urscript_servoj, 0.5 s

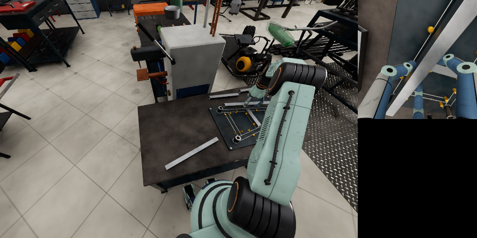R joints 42 53 62 6 59 146, 465 -432 873, -1 0 -100, -98 18 1, 49, tips 0 -11 148, 36 24 146, -35 24 146. Torso joints 272. Base. Camera 42 192 1510, 54 -14 -83, -25 -97 0
servoj([0.7255, 0.9317, 1.0907, 0.1052, 1.0222, 2.5493])
rq_move(168)
set_thumb([0.000, -0.011, 0.148])
set_index([0.036, 0.024, 0.146])
set_middle([-0.035, 0.024, 0.146])
set_torso([0.272])
set_base([0.000, 0.000, 0.0000])

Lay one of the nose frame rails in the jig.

servoj([0.7240, 0.9475, 1.0943, 0.1058, 1.0026, 2.5482])
rq_move(194)
set_thumb([0.000, 0.011, 0.135])
set_index([0.039, 0.012, 0.145])
set_middle([-0.038, 0.012, 0.145])
